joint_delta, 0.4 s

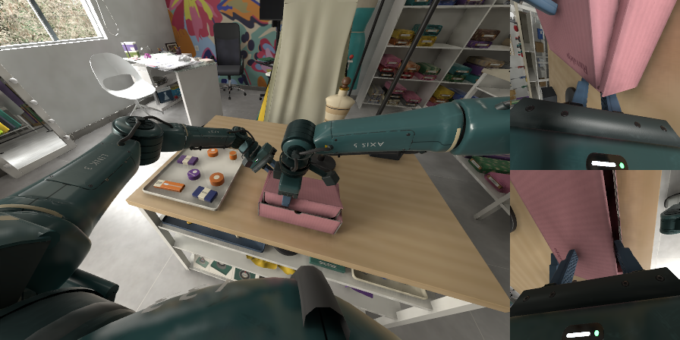R joints 106 10 -111 98 -90 69 -2, 448 18 99, 22 1 -98, -98 2 -22, 64. L joints 84 25 -113 56 -17 58 -8, 569 54 47, -8 -82 -57, 4 57 -82, 20. Torso joints 296. Base. Head 16 42. Camera 109 23 480, 71 20 -67, 27 -96 0

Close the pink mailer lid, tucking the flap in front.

R495500496503498497503498 L500499500500500502500500 B500500500 E500500
